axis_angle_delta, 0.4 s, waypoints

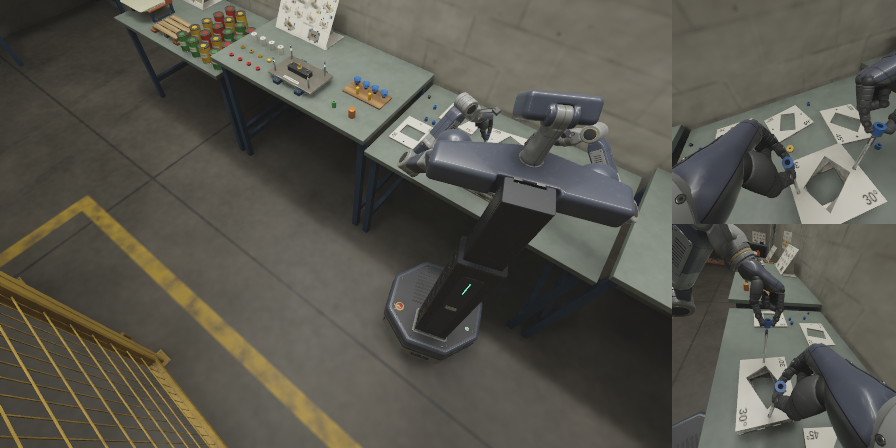R 399 -99 1056, -28 32 -91, 76 65 0, 5, tips 16 33 124, 16 59 126, 6 45 63, -10 43 56, -22 42 51. L 454 64 1057, -13 -40 -91, -95 32 0, 5, tips 16 -32 124, 16 -59 125, 6 -45 62, -10 -43 56, -22 -41 51. Base. Camera -808 287 2105, 51 18 -84, 34 -94 0

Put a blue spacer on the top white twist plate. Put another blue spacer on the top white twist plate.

right position: 0.0 0.0 -1.3; rotation: -0.96 0.29 0.01 0.4; gripper: 0.0; thumb: 0.0 0.9 -0.2; index: 0.1 -1.0 -0.3; middle: 0.0 0.0 0.0; ring: 0.0 0.0 0.0; little: 0.1 -0.1 0.0
left position: -0.1 0.1 -1.4; rotation: 0.09 0.77 -0.63 0.6; gripper: 0.0; thumb: 0.1 -1.0 -0.3; index: 0.1 0.9 -0.3; middle: 0.0 0.0 0.0; ring: 0.0 0.0 0.0; little: 0.0 0.0 0.0
base: 0.0 0.0 0.0
